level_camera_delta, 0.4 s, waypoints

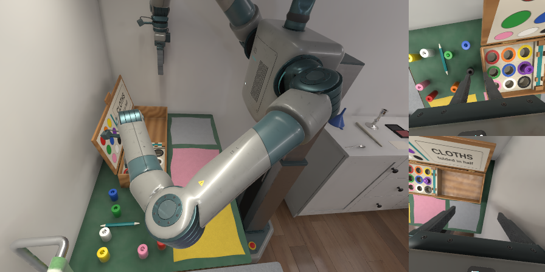R -171 419 1000, 0 100 0, -13 0 99, 128. L -180 647 490, 0 100 0, -13 0 99, 39. Camera 1546, 8 65 76, 99 -12 0

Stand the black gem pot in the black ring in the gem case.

R500500500500500500500 L502568474500500500500
